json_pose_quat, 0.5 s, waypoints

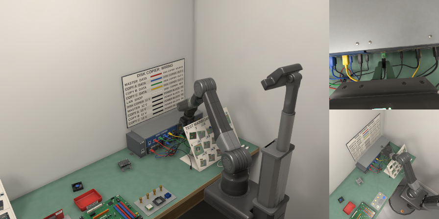R 686 -225 105, 34 0 -94, -1 -100 0, 10. Base. Camera -664 1061 1189, 69 -57 -44, -65 -76 -4
{"arm": {"position": [0.686, -0.225, 0.105], "rotation": [0.000, 0.985, -0.005, 0.172], "gripper": 0.010}, "base": [0.000, 0.000, 0.000]}

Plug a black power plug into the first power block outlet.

{"arm": {"position": [0.696, -0.225, 0.105], "rotation": [-0.001, 0.985, 0.000, 0.172], "gripper": 0.000}}
